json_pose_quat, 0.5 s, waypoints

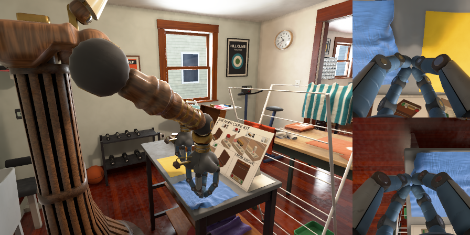R 387 -563 83, -1 0 -100, 76 65 0, 6, tips 0 -13 179, 14 0 179, 0 13 179, -14 0 179. L 474 -314 82, 1 -1 -100, -65 76 -1, 7, tips 0 13 179, 13 0 179, -1 -13 179, -13 0 180. Base. Camera -6 -1088 539, 47 86 -22, 87 -49 -3
{"right": {"position": [0.387, -0.563, 0.083], "rotation": [0.003, -0.420, -0.908, 0.000], "gripper": 0.006, "thumb": [0.000, -0.013, 0.179], "index": [0.014, 0.000, 0.179], "middle": [0.000, 0.013, 0.179], "ring": [-0.014, 0.000, 0.179]}, "left": {"position": [0.474, -0.314, 0.082], "rotation": [0.004, -0.345, 0.939, -0.006], "gripper": 0.007, "thumb": [0.000, 0.013, 0.179], "index": [0.013, 0.000, 0.179], "middle": [-0.001, -0.013, 0.179], "ring": [-0.013, 0.000, 0.180]}, "base": [0.000, 0.000, 0.000]}

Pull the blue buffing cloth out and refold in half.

{"right": {"position": [0.399, -0.568, 0.092], "rotation": [0.003, -0.420, -0.907, 0.000], "thumb": [0.000, -0.012, 0.179], "index": [0.013, 0.000, 0.179], "ring": [-0.013, 0.000, 0.179]}, "left": {"position": [0.430, -0.307, 0.084], "rotation": [0.001, -0.345, 0.939, -0.002], "index": [0.013, 0.000, 0.178], "ring": [-0.014, 0.000, 0.179]}}
